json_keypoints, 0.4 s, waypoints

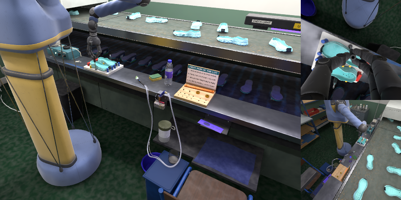R 466 -115 903, -3 7 -100, -13 99 7, 4, tips 0 -13 177, 15 15 178, -15 13 178. Base. Camera -1011 -1080 1562, 80 24 -55, 30 -96 1
{"arm": {"points": [469.3, -123.4, 1022.8, 467.0, -126.8, 902.3, 464.0, -103.2, 904.1], "thumb": [0.0, -12.6, 176.7], "index": [15.2, 14.5, 178.0], "middle": [-15.2, 13.0, 177.7]}, "base": [0.0, 0.0, 0.000]}

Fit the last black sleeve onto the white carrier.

{"arm": {"points": [469.3, -123.3, 1018.7, 466.8, -124.8, 898.4, 464.3, -105.0, 899.8], "thumb": [0.0, -6.6, 174.5], "index": [15.2, 6.8, 175.2], "middle": [-15.2, 11.5, 177.3]}, "base": [0.1, 0.0, 0.000]}
